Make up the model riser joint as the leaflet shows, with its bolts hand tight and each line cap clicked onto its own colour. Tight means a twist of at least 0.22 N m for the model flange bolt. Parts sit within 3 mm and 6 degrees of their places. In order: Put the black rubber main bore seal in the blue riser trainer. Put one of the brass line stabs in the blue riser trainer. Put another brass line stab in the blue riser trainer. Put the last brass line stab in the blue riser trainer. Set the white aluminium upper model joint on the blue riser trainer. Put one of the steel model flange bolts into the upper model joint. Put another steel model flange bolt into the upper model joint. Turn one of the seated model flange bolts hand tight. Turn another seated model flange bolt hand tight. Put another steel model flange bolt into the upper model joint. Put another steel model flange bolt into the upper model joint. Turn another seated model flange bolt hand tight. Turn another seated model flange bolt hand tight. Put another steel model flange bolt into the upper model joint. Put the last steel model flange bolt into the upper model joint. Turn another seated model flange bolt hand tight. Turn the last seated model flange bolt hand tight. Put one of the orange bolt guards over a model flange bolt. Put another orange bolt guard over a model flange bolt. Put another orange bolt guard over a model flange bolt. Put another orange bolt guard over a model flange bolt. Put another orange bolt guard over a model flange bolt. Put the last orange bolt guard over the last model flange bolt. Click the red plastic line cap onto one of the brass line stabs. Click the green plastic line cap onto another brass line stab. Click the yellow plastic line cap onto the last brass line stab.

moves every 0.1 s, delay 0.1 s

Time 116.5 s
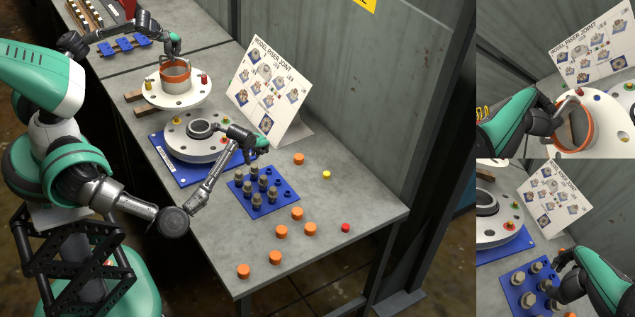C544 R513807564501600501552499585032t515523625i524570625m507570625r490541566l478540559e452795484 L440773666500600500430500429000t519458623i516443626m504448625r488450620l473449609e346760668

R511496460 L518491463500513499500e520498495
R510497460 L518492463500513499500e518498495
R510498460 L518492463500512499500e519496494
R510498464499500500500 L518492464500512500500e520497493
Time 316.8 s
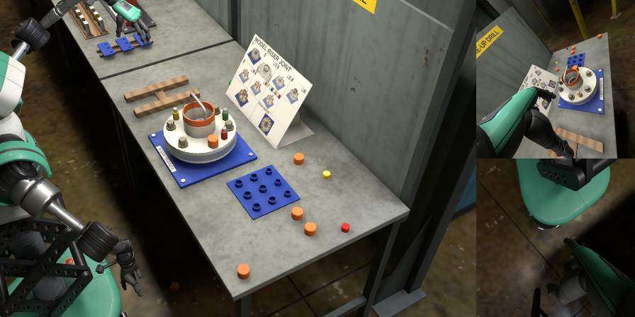C544 R406928505550569447453573549051t515526624i527643597m505540564r486627613l479538555e397806476 L403749667500600500407500538096t515512623i523394624m507394625r490460566l478461560e312745666

R502531498500485498500
R502530498499485498500
R502530499499485499500
R501530500500485499500
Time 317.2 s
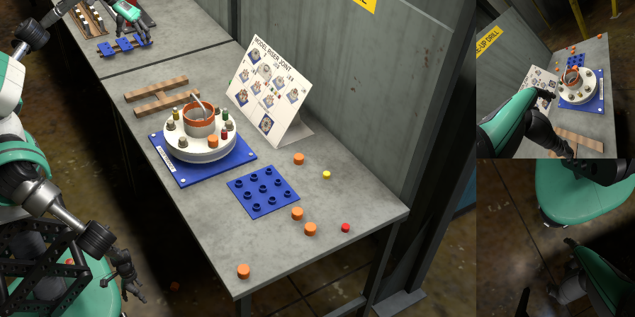C544 R407941504562566458445575537051t515526624i527643597m505540564r486627613l479538555e393814484 L403749667500600500407500538096t515512623i523394624m507394625r490460566l478461560e312745666

R501528500500487498500
R500523500500489498500
R500518500500492499500
R500511501500494500500
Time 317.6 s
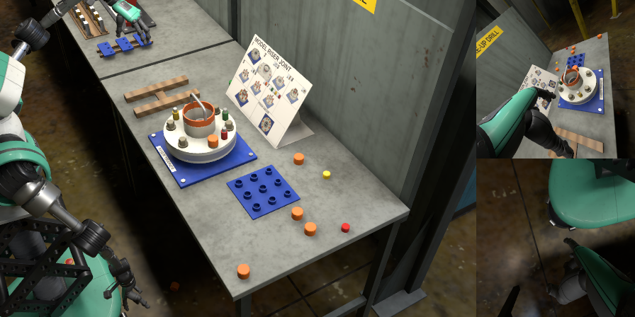C544 R408953504570564469441577526051t515526624i527643597m505540564r486627613l479538555e385822492 L403749667500600500407500538096t515512623i523394624m507394625r490460566l478461560e312745666

R500506501
R500502500500499500500
hold
hold
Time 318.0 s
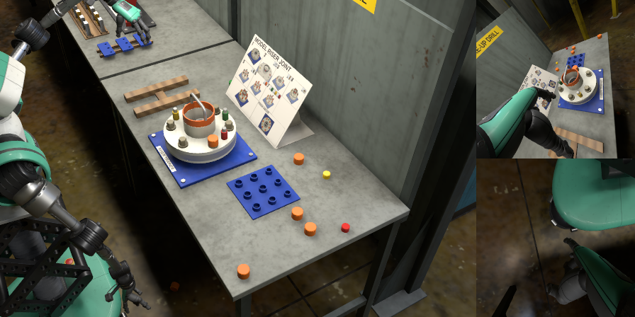C544 R409955505571564472440577523051t515526624i527643597m505540564r486627613l479538555e382825495 L403749667500600500407500538096t515512623i523394624m507394625r490460566l478461560e312745666

hold
B501500502
B505501511
B512502525
R500500501 B519504539
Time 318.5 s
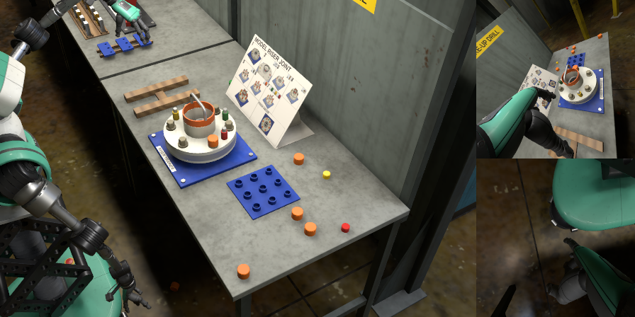C544 R410955506572564473440577523051t515526624i527643597m505540564r486627613l479538555e383825497 L402749668500600500407500537096t515512623i523394624m507394625r490460566l478461560e311745666

B524505552
B529507562
L499500501500499500500 B533507570
B534508574
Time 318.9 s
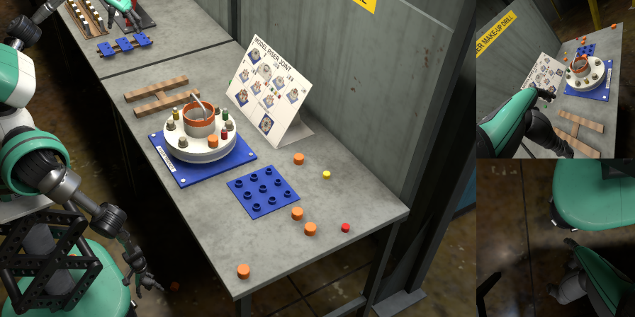C544 R421955528575564483437577514051t515526624i527643597m505540564r486627613l479538555e397825515 L391749688500600500403500523096t515512623i523394624m507394625r490460566l478461560e301746672

B534508575
B534508572
B531507566
B527506557
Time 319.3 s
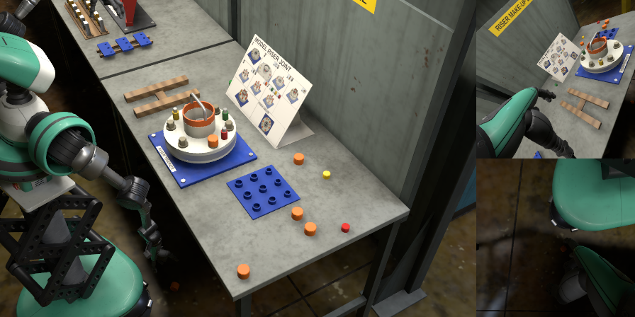C544 R433955564577564500436577500051t515526624i527643597m505540564r486627613l479538555e412825545 L368749713500600500400500500096t515512623i523394624m507394625r490460566l478461560e284745678

B521505546
B515503532
B508501517
hold
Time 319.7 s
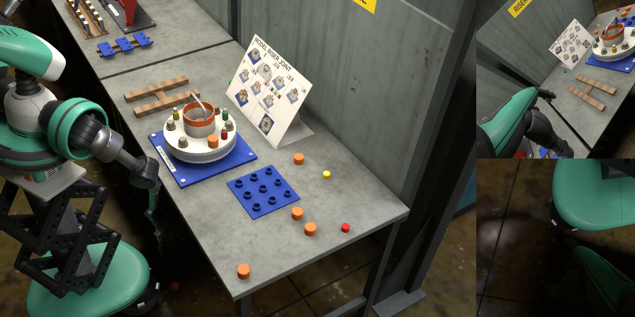C544 R436955588576564510436577491051t515526624i527643597m505540564r486627613l479538555e418825566 L351750727500600500401500487096t515512623i523394624m507394625r490460566l478461560e272746680

hold
hold
hold
hold
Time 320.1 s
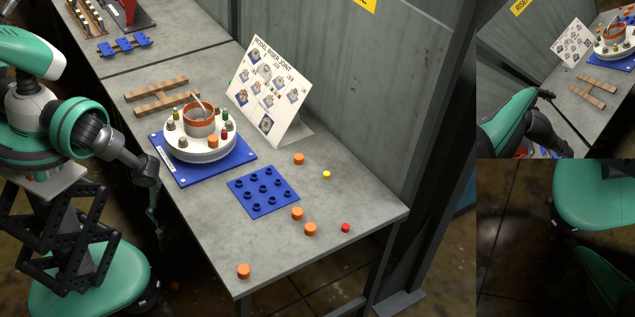C544 R436955589576564511437577491051t515526624i527643597m505540564r486627613l479538555e418825568 L350749727500600500401500486096t515512623i523394624m507394625r490460566l478461560e272745680

hold
hold
hold
R500501500 L500501500
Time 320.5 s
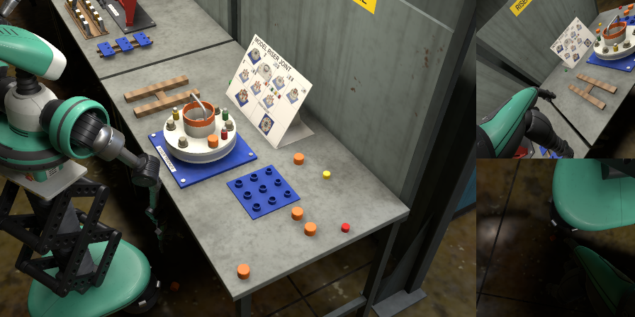C544 R436955589576564511437577491051t515526624i527643597m505540564r486627613l479538555e418825568 L350749727500600500401500486096t515512623i523394624m507394625r490460566l478461560e272745681

R499505499e501506497 L500506501e503511503
R499511498e503512494 L500512501e506522506
R499516498e506518494 L501517501e507528508
R500519500e506521495 L502519501e506530508
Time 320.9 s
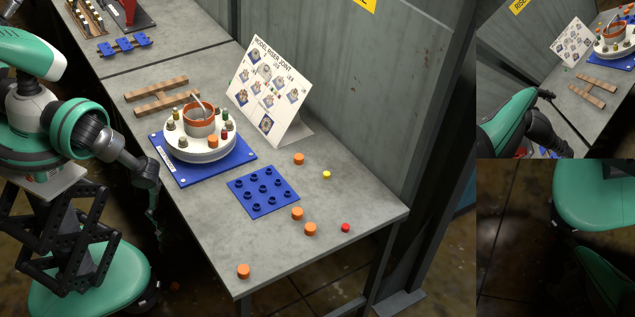C544 R436958588576564511436577491051t515526624i527643597m505540564r486627613l479538555e418828567 L350752727500600500401500486096t515512623i523394624m507394625r490460566l478461560e273750682

R499524499499500500500e503525496 L501524500499500501500e505533508
R500528499499500500500e500528498 L500528500e504536509
R500526499e503527498 L500527500e503536508
R500522500e507523497 L500522501e503532508
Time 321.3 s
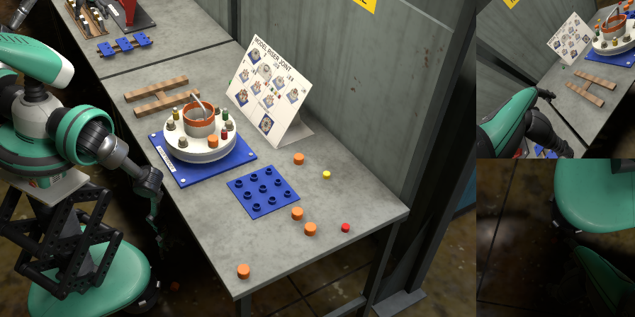C544 R436968588576565510436576490051t515526624i527643597m505540564r486627613l479538555e419838565 L351763727500600499401499486096t515512623i523394624m507394625r490460566l478461560e274764685

R500520500e509522497 L500520500e504529507
R499521500e508523497 L501521500e504529508
R501501500 L506502501e501498500
L507516505
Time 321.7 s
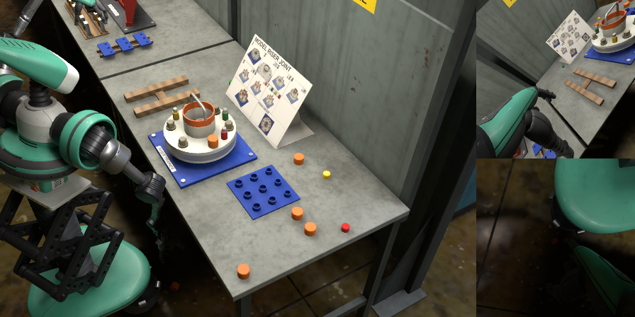C544 R435973588576564510436577490051t515526624i527643597m505540564r486627613l479538555e421844565 L349765727501600501401501486096t515512623i523394624m507394625r490460566l478461560e275772687

hold
hold
hold
B499501500
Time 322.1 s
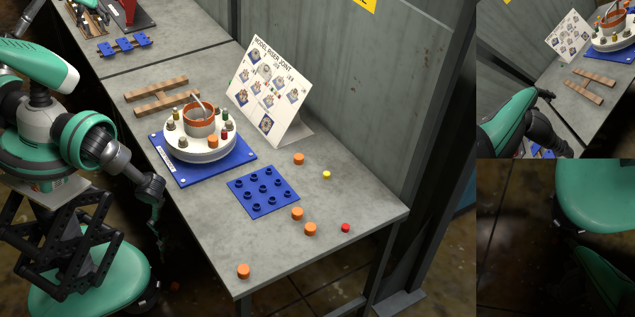C544 R436973588576564511436577490051t515526624i527643597m505540564r486627613l479538555e421845565 L350769728500600499401500486096t515512623i523394624m507394625r490460566l478461560e275773687

B492505500
B480511499
B468517499
B461522499
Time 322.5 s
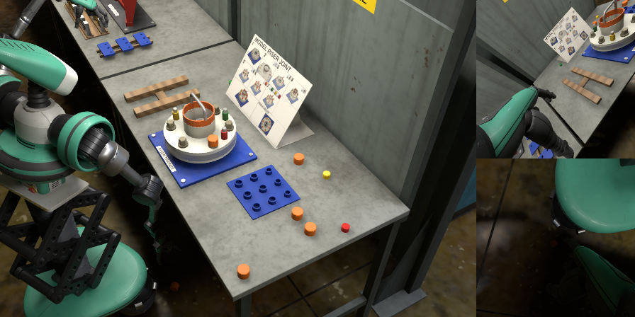C544 R431974585575565510436576490051t515526624i527643597m505540564r486627613l479538555e417845563 L347770726499600499401499486096t515512623i523394624m507394625r490460566l478461560e272773685

B459523499
B464521499
B473515499
R502502500 B486508499
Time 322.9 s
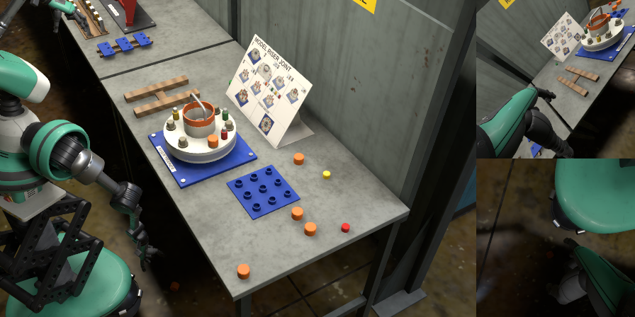C544 R414973576576564510437577490051t515526624i527643597m505540564r486627613l479538555e401845553 L329769715500600500401500486096t515512623i523394624m507394625r490460566l478461560e255773676

hold
hold
hold
hold
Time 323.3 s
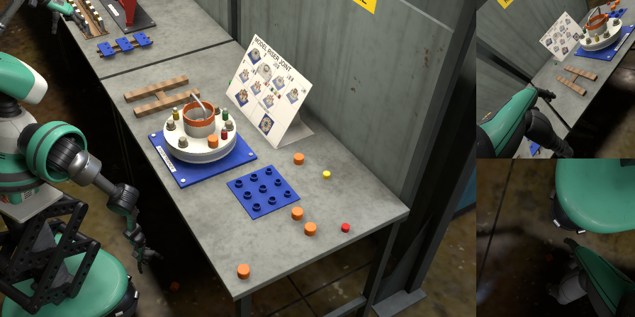C544 R412974574576565510436576490051t515526624i527643597m505540564r486627613l479538555e397845551 L329769715499600499401499486096t515512623i523394624m507394625r490460566l478461560e252773675

hold
hold
hold
hold
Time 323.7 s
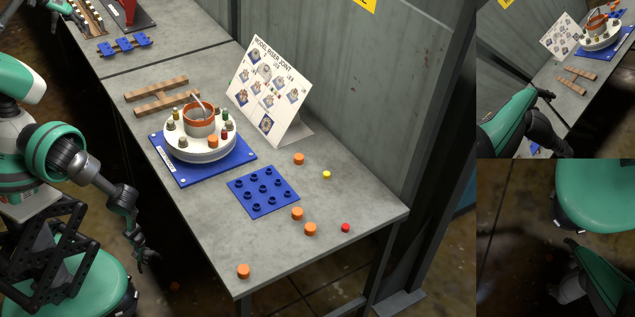C544 R412974574576564510436576490051t515526624i527643597m505540564r486627613l479538555e397845551 L328769715500600499401499486096t515512623i523394624m507394625r490460566l478461560e252773675

hold
hold
L500500500
R499505499e500505497 L501505501e504509502
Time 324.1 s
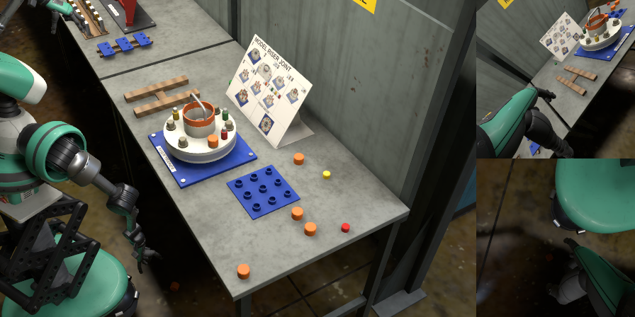C544 R412974574576564510436576490051t515526624i527643597m505540564r486627613l479538555e397845551 L328769715500600499401499486096t515512623i523394624m507394625r490460566l478461560e252773675

R499511498e501513495 L501512501e507520505
R498517497499500500500e504520493 L501520501499500501500e509529508
R499522498e505524494 L501523502e508533508
R499527499500500501500e503528497 L501528502e507537509
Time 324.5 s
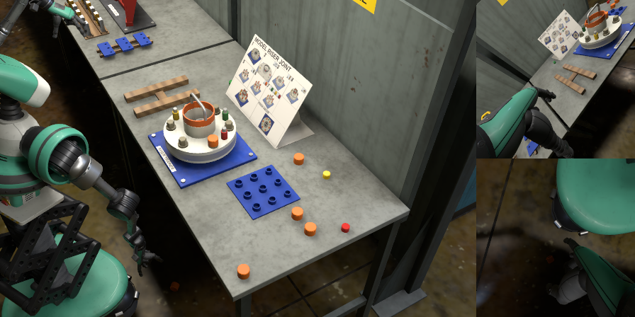C544 R412979573576565509436576490051t515526624i527643597m505540564r486627613l479538555e397849550 L328776715499600498401499486096t515512623i523394624m507394625r490460566l478461560e254780676

R500527499e502528498 L500527501e506537509
R500524499500500500500e505525497 L500524500e506533508
R499521499e507524495 L500521499e506530508
R500521500e508524495 L501521499e506529508
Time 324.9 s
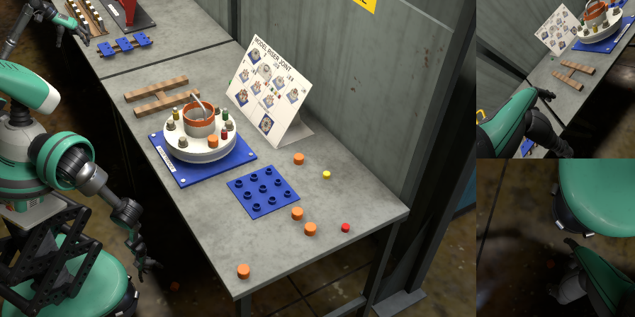C544 R411991573575565509436576489051t515526624i527643597m505540564r486627613l479538555e398861549 L328787716499600498401499486096t515512623i523394624m507394625r490460566l478461560e257795680

R500521499e508524496 L501521500e506529509
R500520499e509523496 L500520500e507528509
R500520500e508523496 L500519500499500500500e507528509
R500521500e507524496 L500521500e507528509
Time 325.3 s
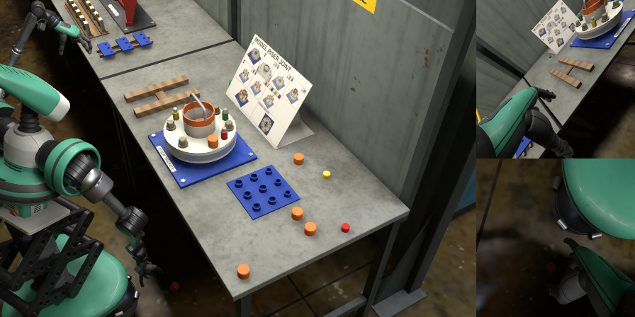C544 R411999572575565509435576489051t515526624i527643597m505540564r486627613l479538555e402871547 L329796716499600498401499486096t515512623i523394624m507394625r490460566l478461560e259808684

R500521500e507525495 L500521500e507529509
R500520500e508524495 L499519500e507529509
R500520501e508524495 L500519499e508528509
R501519501e508524495 L500519499e508528510
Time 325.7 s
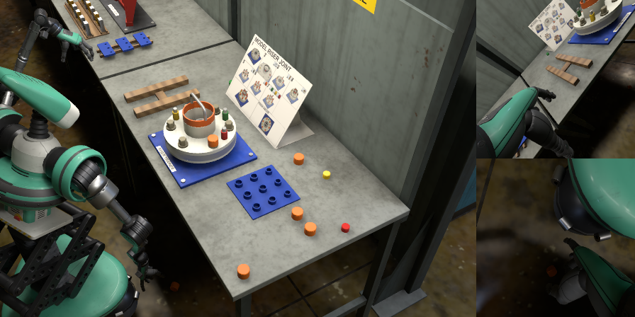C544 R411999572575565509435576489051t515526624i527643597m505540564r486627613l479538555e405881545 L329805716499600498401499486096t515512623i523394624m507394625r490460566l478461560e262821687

R501519501e508524495 L499519499e509528510
R502519501e507524494 L499517499501500500500e508527510
R501517502501500499500e508523493 L499514498e507523510
R502511502e509519492 L499509497e505517509
